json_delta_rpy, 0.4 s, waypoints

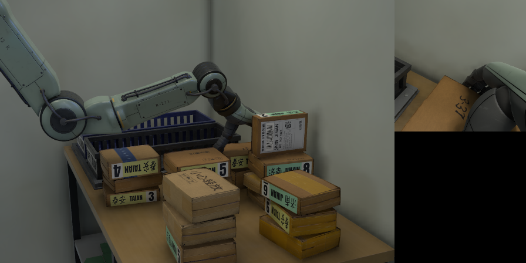R 734 -108 78, 6 20 -98, 99 -16 3, 115, tips 21 -24 141, 27 130 145, 5 127 149, -16 127 145. Base. Camera -22 -1221 521, 46 84 -27, 88 -48 -1

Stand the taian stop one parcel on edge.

{"arm": {"position": {"x": -0.8, "y": 0.2, "z": 49.5}, "rotation": {"roll": 0.1, "pitch": 0.7, "yaw": 0.0}, "thumb": {"thumb_x": -4.5, "thumb_y": 5.9, "thumb_z": 1.0}, "index": {"index_x": 0.2, "index_y": -5.5, "index_z": 2.2}, "middle": {"middle_x": 0.4, "middle_y": -13.3, "middle_z": 1.2}, "ring": {"ring_x": 0.3, "ring_y": -3.2, "ring_z": 0.7}}, "base": {"forward": 0.2, "left": 0.0, "turn_left": 0.0}}
